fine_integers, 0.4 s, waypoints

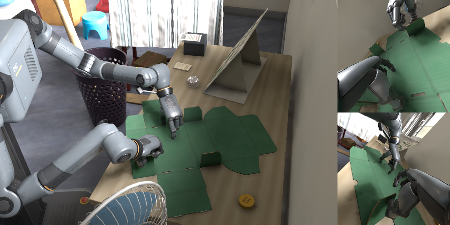R 524 -169 60, 15 16 -98, 65 73 22, 22, tips 18 20 109, 26 72 109, 6 44 75, -13 40 67. L 598 14 17, 1 -1 -100, -46 89 -2, 49, tips 18 -2 121, 28 -90 123, 6 -44 75, -13 -40 67. Base. Camera 565 -964 926, 2 76 -64, 100 -4 -2
52396,-16948,6046,10815,28389,3076,2161,1838,1965,10904,2626,7186,10857,560,4367,7505,-1310,4024,6687,59782,1377,1660,-7375,30435,-223,4855,1805,-180,12056,2755,-9000,12333,560,-4370,7455,-1312,-4048,6690,0,0,0

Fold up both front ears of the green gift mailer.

52588,-20211,8946,6979,30073,2121,2118,1728,2071,10780,2603,7235,10838,560,4363,7435,-1312,4024,6695,59644,1883,382,-7447,30490,-104,4934,1807,117,12058,2655,-8402,12437,560,-4455,7477,-1314,-4048,6699,0,0,-5
